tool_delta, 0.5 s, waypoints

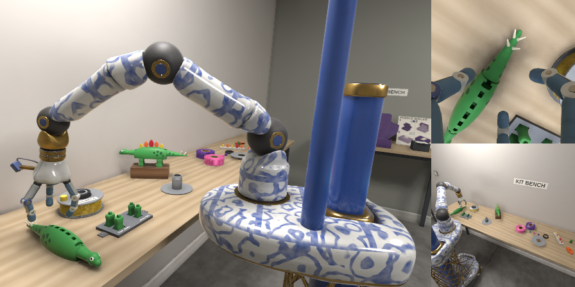R -437 355 696, -11 99 2, 42 3 90, 81, tips 0 -50 147, 41 24 147, -41 24 147. Base. Camera 434, 1 20 98, 100 -6 0

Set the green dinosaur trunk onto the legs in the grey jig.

R453475469501492430511t500496500i505503500m494503499
